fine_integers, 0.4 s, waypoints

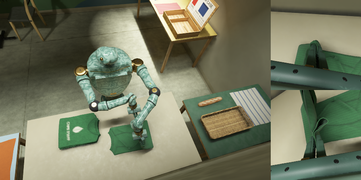R 471 154 1017, 53 16 -83, -3 -98 -21, 5. L 689 150 1014, 53 17 -83, -3 -98 -22, 4. Base. Camera 914 -61 2293, -48 18 -86, 23 97 8
47104,15431,101672,-28336,1306,-8043,481,68894,14958,101407,-28251,1335,-8101,421,0,0,0

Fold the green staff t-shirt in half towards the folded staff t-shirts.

46696,18263,101733,-28287,1316,-8043,0,68474,17800,101376,-28237,1335,-8073,303,399,-2764,1
